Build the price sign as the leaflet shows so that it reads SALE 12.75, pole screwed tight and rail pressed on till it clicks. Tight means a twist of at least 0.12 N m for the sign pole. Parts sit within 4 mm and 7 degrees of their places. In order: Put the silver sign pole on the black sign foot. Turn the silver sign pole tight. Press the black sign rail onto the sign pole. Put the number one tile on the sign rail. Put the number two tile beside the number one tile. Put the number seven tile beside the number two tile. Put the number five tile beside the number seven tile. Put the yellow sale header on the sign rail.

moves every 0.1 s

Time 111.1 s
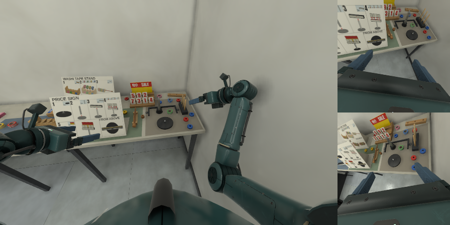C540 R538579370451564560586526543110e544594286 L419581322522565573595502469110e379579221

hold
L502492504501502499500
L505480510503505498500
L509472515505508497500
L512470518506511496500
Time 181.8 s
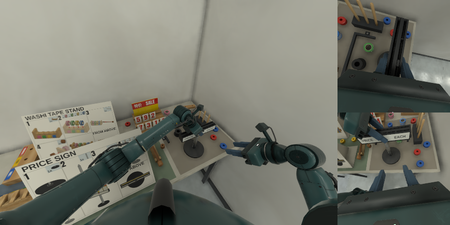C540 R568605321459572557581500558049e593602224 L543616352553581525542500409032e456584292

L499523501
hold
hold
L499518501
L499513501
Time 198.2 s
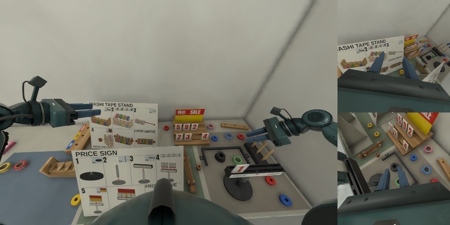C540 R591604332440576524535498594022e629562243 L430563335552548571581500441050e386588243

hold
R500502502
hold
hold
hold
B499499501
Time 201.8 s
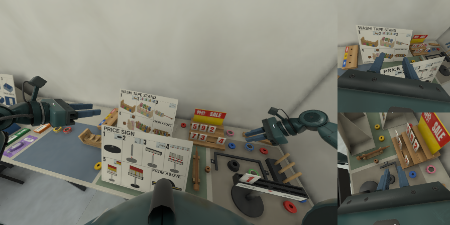C540 R591605334441577525536497593022e628563245 L430563335552548571581500441050e386588244

hold
hold
hold
hold
hold
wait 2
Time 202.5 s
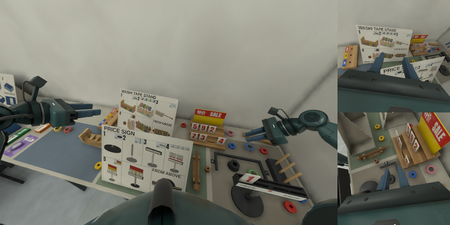C540 R591605334441577525536497593022e628563245 L430563335552548571581500441050e386588244

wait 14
B498499505
B493496516
B487492530
B481488544
B476484555
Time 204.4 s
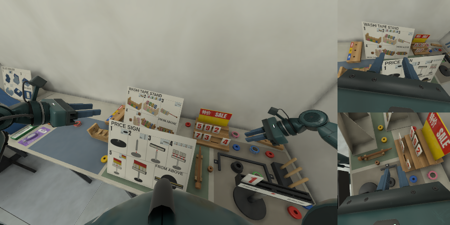C540 R592605334441577525536497593022e629563246 L430563335552548571581500441050e386588240

B473481564
B471480570
B470479574
B469479574
B471480570
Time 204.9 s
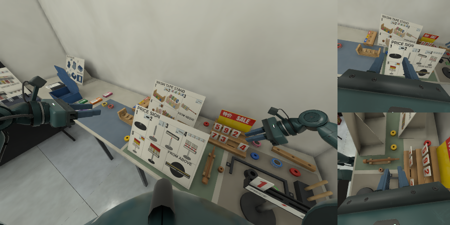C540 R592605334441577525536497593022e629563247 L430563335552548571581500441050e387588239

B473482564
B477484556
B482488545
B487492531
B493496516
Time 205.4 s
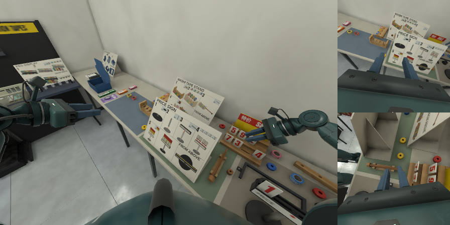C540 R591605334441577525536497593022e628563245 L430562335552548571581500441050e386588244

hold
hold
hold
hold
hold
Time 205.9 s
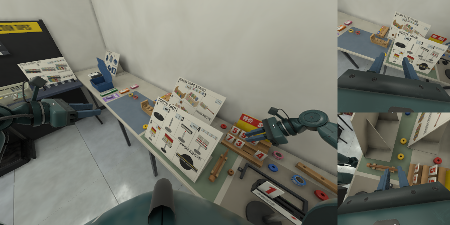C540 R591605334441577525536497593022e628563245 L430563335552548571581500441050e386588244

hold
hold
R513504506500504500500
R527509513499509500500
R535513519499511500500
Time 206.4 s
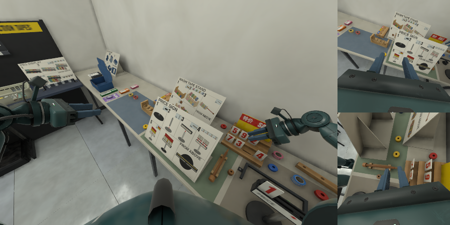C540 R599607337443577529543498590022e628564246 L430563335552548571581500441050e386588244

R538515523499512500500
R539515525499513500500
R539515525499513500500
R540515525499513500500
R538515523499513500500
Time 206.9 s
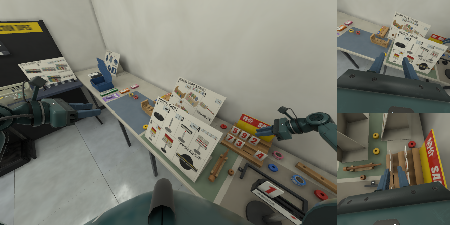C540 R620615350450577540563500578022e623569256 L430563335552548571581500441050e386588244

R531512519500511499500
R524509515500508499500
R514505508
hold
hold
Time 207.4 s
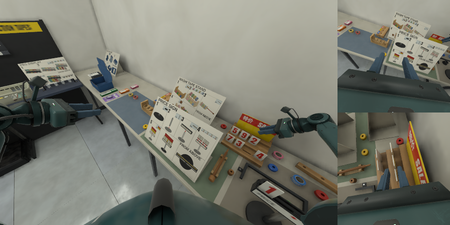C540 R628619355454577544570500572022e620570264 L430563335552548571581500441050e386588244

hold
R499509500500501499500
R499519500
R499524500500501500500
R500523500
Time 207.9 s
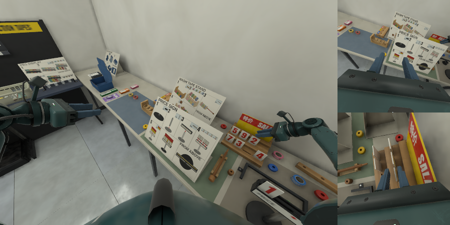C540 R628626355455577545571500571022e619572264 L430563335552548571581500441050e386588244

R500521500
R500519500
R499518500
R500516500
R500509500
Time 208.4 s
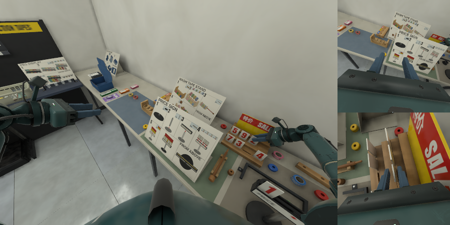C540 R628636355455577545571500571022e615576268 L430563335552548571581500441050e386588244

R500503500
hold
R500500500500500500478
hold
hold
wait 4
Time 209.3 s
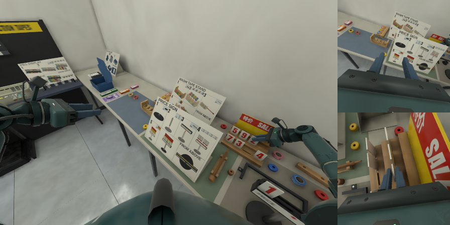C540 R628636355455577545571500571007e615576268 L430563335552548571581500441050e386588244

hold
hold
hold
R500489500
R500476500
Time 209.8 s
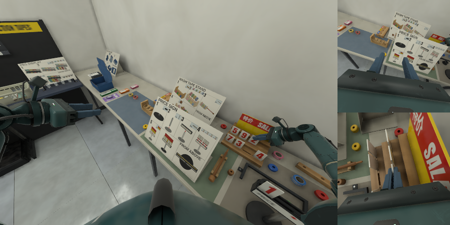C540 R628633355455578545571500571003e615575267 L430563335552548571581500441050e386588243

R501465500
R500460499
R497454494500498501500
R494452487500496501500e518480479
R490454476501493502500
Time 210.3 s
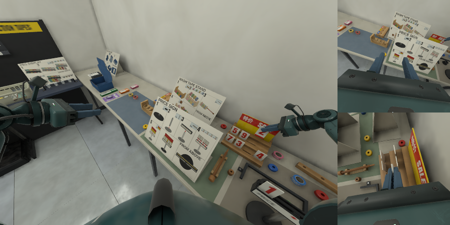C540 R626610352454577543568500573003e623568259 L430563335552548571581500441050e386588244

R486461466501491503500
R483467459500488502500e514482462
R482472454500486501500e509490465
R483476452499486501500e504497466
R484479450499487501500e499507467
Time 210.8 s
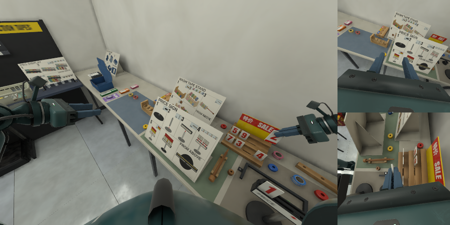C540 R617594328444576532550501586003e630560240 L430563335552548571581500441050e386588244

R485483448499487500500e495512467
R488487448499488499500e492515468
R491492455500491499500e491514473
R493497466500494499500
R497499481500496500500
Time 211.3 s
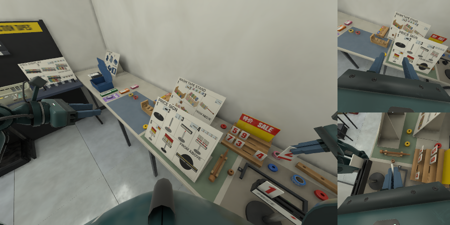C540 R612589306441578523536500593003e626568225 L430563335552548571581500441050e386588244

hold
R501501499
hold
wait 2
B500501498
B500505494
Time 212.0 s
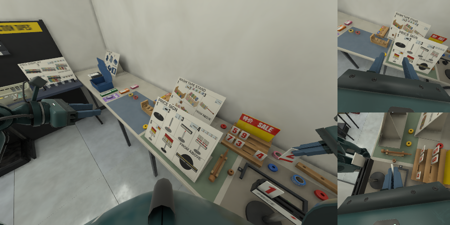C540 R612589305440577522535500594003e625568224 L430563335552548571581500441050e386588244

B500511487
B500517480
B499523473
B499527468
B500530463
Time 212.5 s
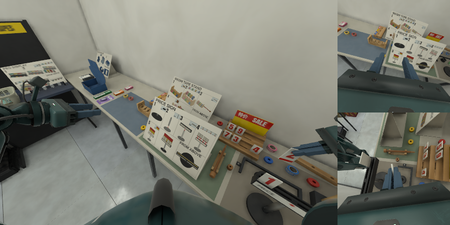C540 R612589305440577522535500594003e625568224 L430563335552548571581500441050e386588244

B500533460
B500535458
B500536456
B500536456
B500536457
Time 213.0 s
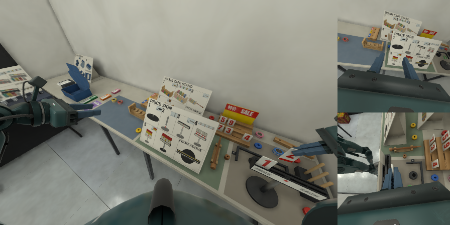C540 R612589305440577522535500594003e625568224 L430563335552548571581500441050e386588244

B500533460
B500530463
B499526468
B499523473
B499518479
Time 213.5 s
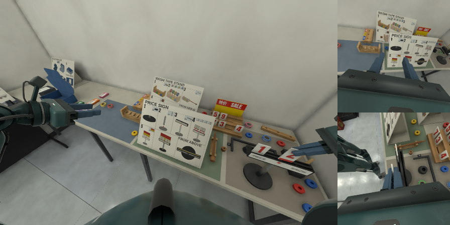C540 R612589305440577522535500594003e624568222 L430563335552548571581500441050e385588244

B500512486
B500505493
hold
hold
hold
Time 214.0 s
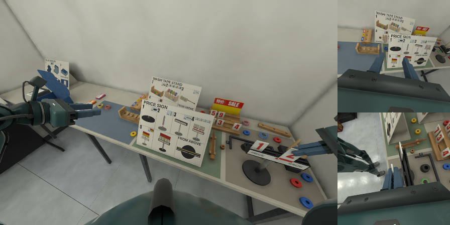C540 R612589305440577522535500594003e625568224 L430563335552548571581500441050e386588244

hold
R495501511
R490503522
R489504525500501499500
R490504521
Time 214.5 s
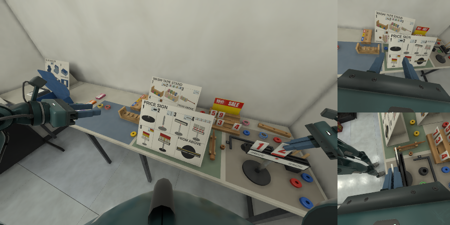C540 R608590312441578522535500594003e627565228 L430563335552548571581500441050e386588243

R494506513
R497507507
R499509502
R500509500
R500510500
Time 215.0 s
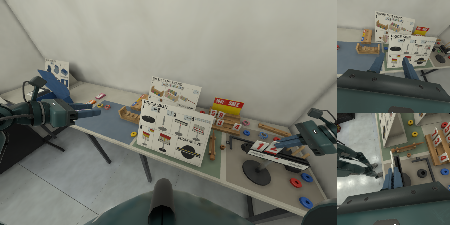C540 R607593316441578523536500593003e628565230 L430563335552548571581500441050e386588243

R500510500
R500511500
R500510500
R500506500
hold
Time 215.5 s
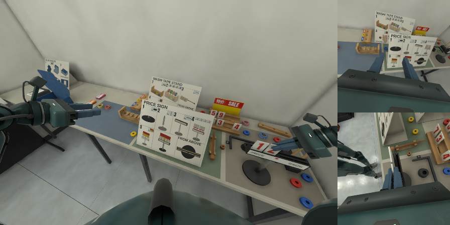C540 R607599316441578523536500593003e627566230 L430563335552548571581500441050e386588244

hold
hold
R499500500500500500519
hold
hold
hold
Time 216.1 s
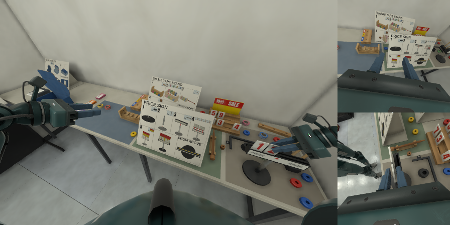C540 R607599316441578523536500593021e627566230 L430563335552548571581500441050e386588244

hold
hold
R502493499
R506481498
R511472498
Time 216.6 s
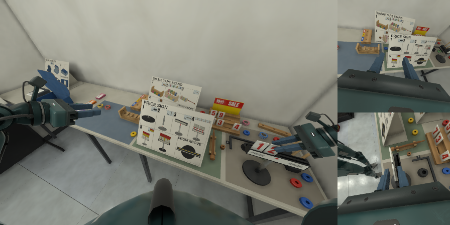C540 R608595316441578523536500593022e627565230 L430563335552548571581500441050e386588243

R517471498500502501500
R526479498500504501500
R536492498500506501500
R541505497500507501500
R538515496500507501500e501498499
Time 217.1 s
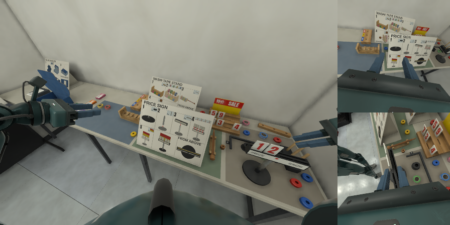C540 R623588314442577528543500590022e629563231 L430563335552548571581500441050e386588244

R531520495500506500500
R523519495500505500500
R515514497499504500500
R507506499
hold
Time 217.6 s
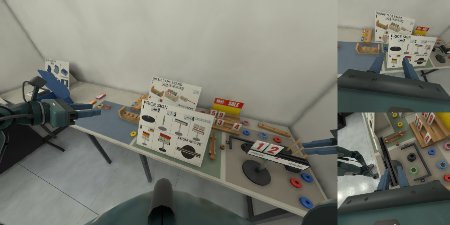C540 R634595313444576532550501586022e628563230 L430563335552548571581500441050e386588244

hold
B501500501
B506503507
B517508518
B529514531
